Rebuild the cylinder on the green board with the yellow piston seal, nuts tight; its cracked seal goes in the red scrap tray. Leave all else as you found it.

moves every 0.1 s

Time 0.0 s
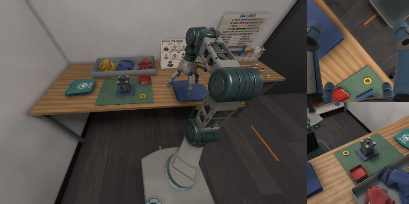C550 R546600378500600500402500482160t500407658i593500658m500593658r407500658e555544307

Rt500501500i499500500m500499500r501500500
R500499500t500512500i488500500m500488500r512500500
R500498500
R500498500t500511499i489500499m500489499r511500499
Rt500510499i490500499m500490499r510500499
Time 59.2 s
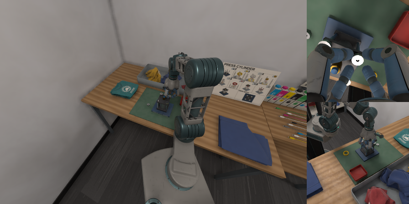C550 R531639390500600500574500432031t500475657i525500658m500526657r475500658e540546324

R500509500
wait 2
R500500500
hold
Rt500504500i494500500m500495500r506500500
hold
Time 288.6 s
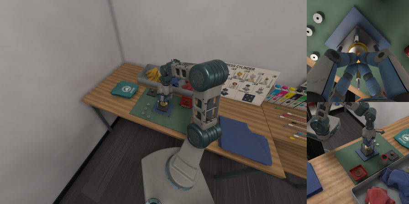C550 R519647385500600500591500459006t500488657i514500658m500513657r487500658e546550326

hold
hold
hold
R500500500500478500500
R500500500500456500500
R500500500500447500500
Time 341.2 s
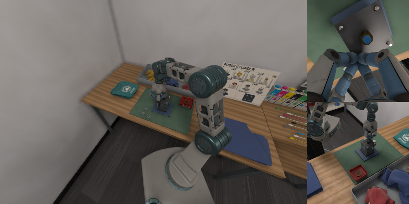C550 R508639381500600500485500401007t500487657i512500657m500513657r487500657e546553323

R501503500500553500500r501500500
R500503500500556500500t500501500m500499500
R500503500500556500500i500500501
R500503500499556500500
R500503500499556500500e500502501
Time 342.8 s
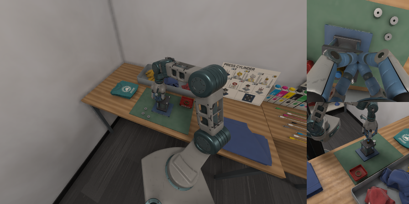C550 R508639381500600500444500583006t500487658i513500657m500512658r487500658e546553323

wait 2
Rm500499500
Rm500500499
R500501500500502500500m500500499
R500501500500508500500m500500499
R500502500500513500500m500499500
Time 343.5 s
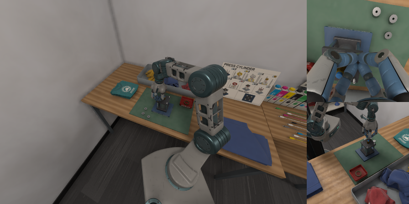C550 R508639381500600500451500587006t500487658i513500658m500513657r487500658e546553323

R500503500500514500500i499500500m500500501
R500504500500521500500
R500504500500536500500
R500504500500549500500
R500504500500554500500
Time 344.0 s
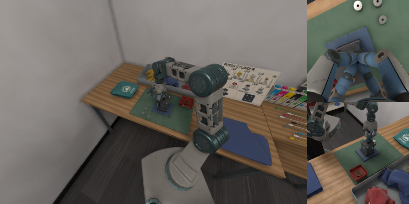C550 R508639381500600500510500599006t500488658i513500658m500513658r487500658e546552323

R500504500500555500500
R500504500500556500500
R500504500500556500500m500500499e501502499
R500504500500555500500e501504500
R500503500500555500500
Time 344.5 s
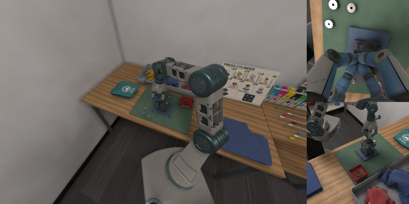C550 R508639381500600500590500544006t500488658i513500658m500513657r487500658e546552323

R500503500500555500500m500499500
R500503500500555500500
R500503500500555500500
R500503500500547500500
R500503500500527500500
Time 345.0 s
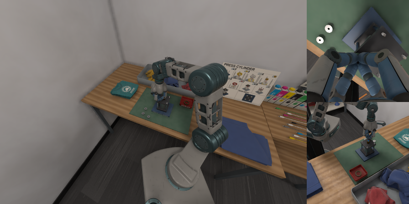C550 R508639381500600501590500456006t500488658i513500658m500513657r487500658e546551323

hold
Rt500500499i499500499
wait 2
R500499501t500500501
R500495501500499500500
R500494500500482500500i500500501
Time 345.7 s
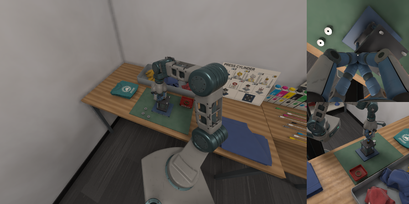C550 R508638380500600500589500454007t500487658i513500657m500513658r487500658e546551323

R500496499500460500500t500501500
R500499500500448500500
R500500501500446500500
R500500500500445500500e501505501
R500500500500445500500
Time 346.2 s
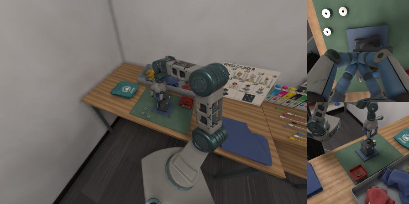C550 R508637381500600500592500539006t500487658i513500658m500513658r487500658e546551322

R501500499500446500500
R500500500500446500500
R499500500500445499500i500500499
R500500500500445499500
R500500500500445500500
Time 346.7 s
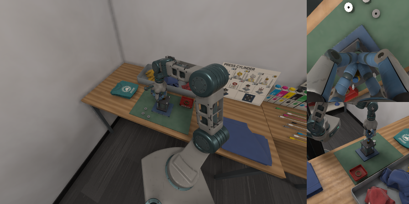C550 R508637380500600500516500599006t500487658i513500658m500513658r487500658e546552322

R500500500500445500500
R500500500500446500500
R500500500500446500500i499500500
R500500500500445499500e500503500
R500500500500445499500
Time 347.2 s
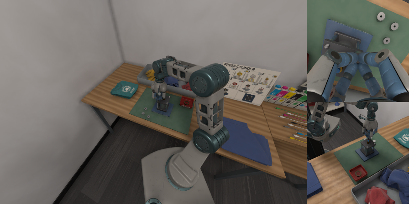C550 R508637380500600500425500566006t500487658i513500658m500513658r487500658e547552322

R500500500500445500500
R500500501500445500500
R500500500500446500500
R500500499500446500500
R500500500500445500500
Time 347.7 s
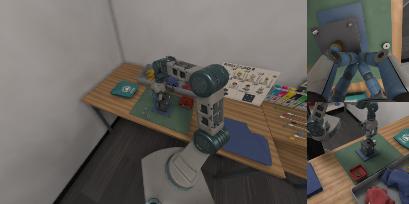C550 R508637380500600500404500471006t500487658i513500658m500513658r487500658e547552323

R500500500501445500500e501504499
R499500500501445500500
R500500499500446500500
R500500501500446499500
R500501501500447500500
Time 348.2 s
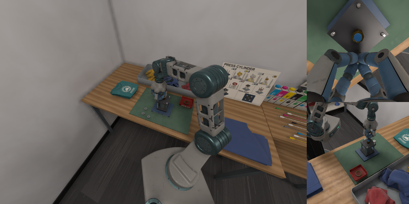C550 R508637380500600500474500404006t500487658i513500658m500513658r487500658e547553322

R500504499500463500500
R500509499501486500500
R500508500501515500500
R500504500500540500500
R500504500499552500500
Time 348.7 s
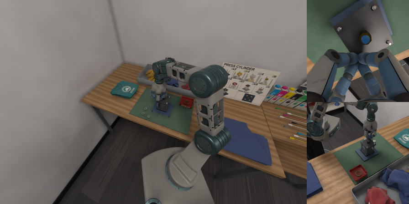C550 R508639381500600501480501402006t500488658i513500658m500513657r487500658e546553323

R500504500499556500500e500502501
R500504500500556500500e500503500
R500504500500556500500e499501501
R500504500499556500500e500501501
R500504500499556500500t500499499e499501502
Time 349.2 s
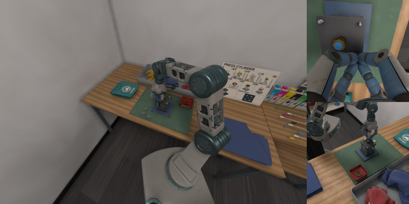C550 R508639381500600501406500465006t500488658i513500658m500513657r487500658e546553323

R500504500500556500500e499501501
R500504500500556500500
R500504500500556501500
R500504500499556501500t500501501
R500504500499556500500
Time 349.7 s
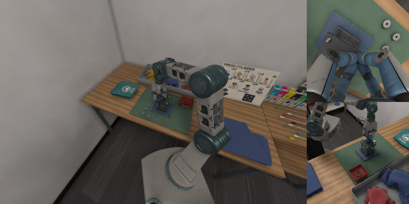C550 R508639381500600501421499561007t500487657i513500657m500513657r487500658e546553323

R500504500499556500500
R500504500500556500500
R500504500500556500500e500502500
R500504501500556500500e500504501
R500504501500556501500
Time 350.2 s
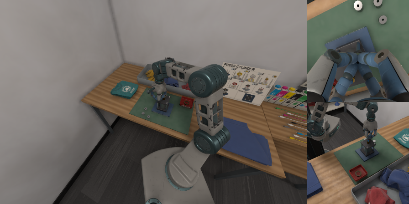C550 R508639381501600500510500600006t500487658i513500657m500513658r487500658e546553323

R500504501500556501500
R500504501500556500500
R500504500500556500500t500500499
R500504500500556500500
R501503500500556500500
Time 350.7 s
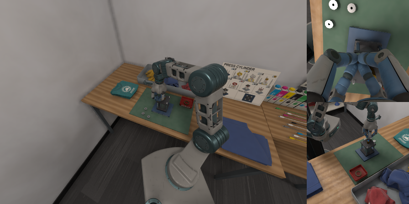C550 R508639381500600500590500545006t500487657i513500657m500513657r488500657e546552323

R500503500500556500500
R500503500500556500500t500501500e500501500
R500503500500554500500r499500500
R500498500500538500500
R500493500
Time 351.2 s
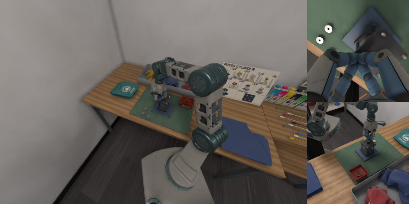C550 R508639380500600500590500457006t500487657i513500658m500513657r487500657e546551323

R501492500500504500500
hold
Rr501500500
hold
hold
hold
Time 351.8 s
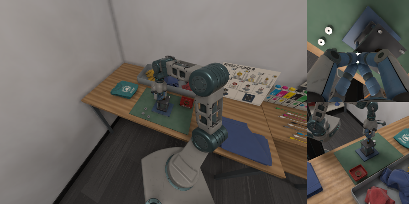C550 R508637380500600500589500454006t500487657i513500658m500513658r487500658e546551322

R499500500500477500500t500496500i504500500m500504500r497500500
R500500500500454500500t500490500i510500500m500510500r490500500
R500500500500444500500m500510500
R500500500500444500500i507500500e502503499
R500500500500444500500
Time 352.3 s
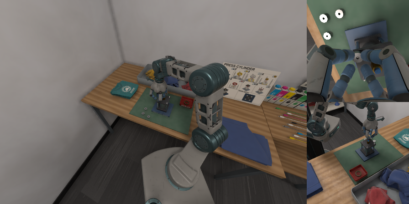C550 R508637380500600500599500516024t500478657i521500658m500521658r479500658e546551322

R501500500500444500500t500499500
R500500500500443500500
R500500500500443499500
R500500500500444499500
R500501500500448500500
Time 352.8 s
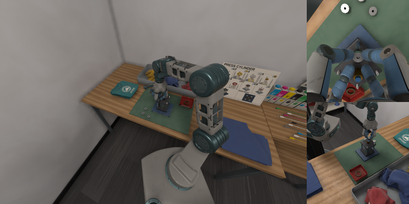C550 R508637380500600500526499596027t500477657i523500658m500523658r477500658e546551322

R499504500500467500500
R500506500500488500500
R500508500
R500508500
R500507500
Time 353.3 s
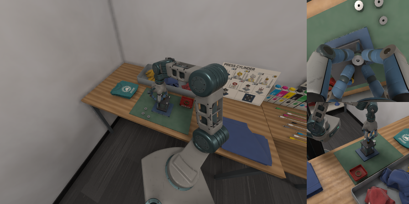C550 R508640380500600500497500600027t500477657i523500658m500523658r477500658e546552323

R500507500e500506502
R500505500500500500500
hold
hold
hold
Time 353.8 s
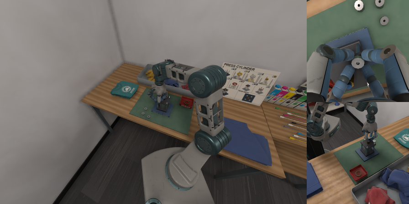C550 R508642380500600500497500600027t500477657i523500658m500523658r477500658e546554323

hold
hold
Rt500505500i495500500m500495500r505500500
hold
Rt500505500i495500500m500495500r505500500
Rt500501499i498500499m500498499r502500499
